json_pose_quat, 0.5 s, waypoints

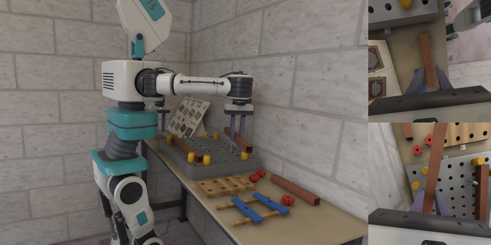R 469 -275 138, 0 0 -100, -88 48 0, 30. L 333 282 69, 0 0 -100, -99 17 0, 40. Base. Camera -353 -1058 424, 54 82 -19, 84 -54 3
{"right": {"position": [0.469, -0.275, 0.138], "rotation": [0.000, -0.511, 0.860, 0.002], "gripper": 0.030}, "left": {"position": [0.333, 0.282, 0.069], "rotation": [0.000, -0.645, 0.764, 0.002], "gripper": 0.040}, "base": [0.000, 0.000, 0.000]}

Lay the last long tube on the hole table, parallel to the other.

{"right": {"position": [0.514, -0.155, 0.128], "rotation": [0.004, -0.637, 0.770, 0.002], "gripper": 0.000}, "left": {"position": [0.332, 0.282, 0.069]}}
